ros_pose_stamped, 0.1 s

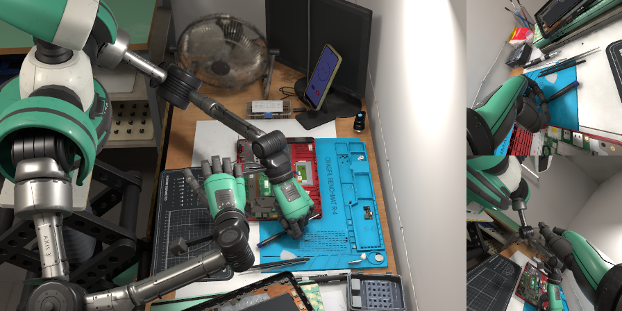R 367 -210 244, -10 69 -71, -9 71 70, 0, tips 64 96 80, 23 81 105, 4 84 111, -13 78 106, -31 69 91. L 529 -130 9, 0 0 -100, -48 88 0, 0, tips 18 -35 106, 19 -55 108, 7 -45 63, -10 -42 57, -22 -41 52. Base. Camera 439 -1183 1246, -2 73 -68, 100 -3 -6
right_pose: {position: {x: 0.3674, y: -0.2104, z: 0.2436}, orientation: {x: 0.059, y: -0.924, z: -0.378, w: 0.028}}
right_gripper: {position: 0.0000}
right_thumb: {thumb_x: 0.0643, thumb_y: 0.0955, thumb_z: 0.0798}
right_index: {index_x: 0.0234, index_y: 0.0806, index_z: 0.1046}
right_middle: {middle_x: 0.0043, middle_y: 0.0839, middle_z: 0.1115}
right_ring: {ring_x: -0.0133, ring_y: 0.0784, ring_z: 0.1059}
right_little: {little_x: -0.0315, little_y: 0.0685, little_z: 0.0912}
left_pose: {position: {x: 0.5285, y: -0.1302, z: 0.0095}, orientation: {x: -0.247, y: 0.969, z: -0.002, w: 0.001}}
left_gripper: {position: 0.0000}
left_thumb: {thumb_x: 0.0175, thumb_y: -0.0353, thumb_z: 0.1057}
left_index: {index_x: 0.0187, index_y: -0.0547, index_z: 0.1078}
left_middle: {middle_x: 0.0068, middle_y: -0.0447, middle_z: 0.0631}
left_ring: {ring_x: -0.0100, ring_y: -0.0415, ring_z: 0.0569}
left_little: {little_x: -0.0216, little_y: -0.0414, little_z: 0.0515}
base: {forward: 0.0000, left: 0.0000, turn_left: 0.000}

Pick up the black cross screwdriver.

right_pose: {position: {x: 0.3676, y: -0.2105, z: 0.2436}, orientation: {x: 0.059, y: -0.924, z: -0.378, w: 0.027}}
right_thumb: {thumb_x: 0.0644, thumb_y: 0.0958, thumb_z: 0.0797}
right_index: {index_x: 0.0234, index_y: 0.0805, index_z: 0.1045}
right_middle: {middle_x: 0.0043, middle_y: 0.0837, middle_z: 0.1114}
right_ring: {ring_x: -0.0134, ring_y: 0.0783, ring_z: 0.1057}
right_little: {little_x: -0.0316, little_y: 0.0690, little_z: 0.0910}
left_pose: {position: {x: 0.5287, y: -0.1302, z: 0.0127}, orientation: {x: -0.247, y: 0.969, z: -0.002, w: 0.001}}
left_thumb: {thumb_x: 0.0186, thumb_y: -0.0421, thumb_z: 0.1031}
left_index: {index_x: 0.0198, index_y: -0.0479, index_z: 0.1041}
left_middle: {middle_x: 0.0068, middle_y: -0.0447, middle_z: 0.0628}
left_ring: {ring_x: -0.0105, ring_y: -0.0419, ring_z: 0.0567}
left_little: {little_x: -0.0213, little_y: -0.0415, little_z: 0.0512}
base: {forward: -0.0002, left: 0.0000, turn_left: 0.000}
